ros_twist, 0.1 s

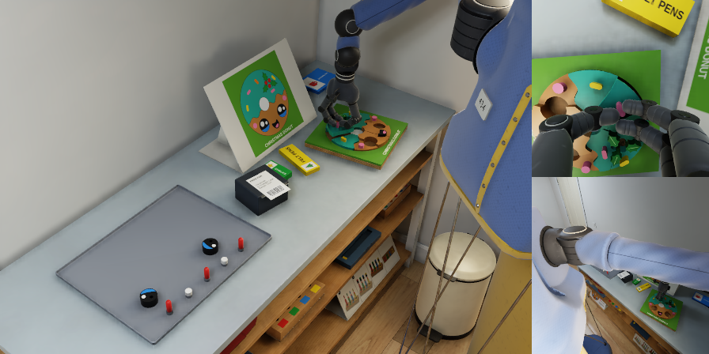R 204 -747 61, 2 -2 -100, 66 -75 3, 0, tips 0 -13 158, 15 12 161, -15 4 157. Camera 851 950 1276, -18 -76 -63, -98 22 1

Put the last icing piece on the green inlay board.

twist: {linear: {x: 0.022, y: 0.006, z: -0.004}, angular: {x: 0.00, y: 0.00, z: 0.00}}
gripper: {position: 0.000}
thumb: {thumb_x: 0.000, thumb_y: 0.000, thumb_z: 0.000}
index: {index_x: 0.000, index_y: 0.000, index_z: 0.000}
middle: {middle_x: 0.000, middle_y: 0.000, middle_z: 0.000}
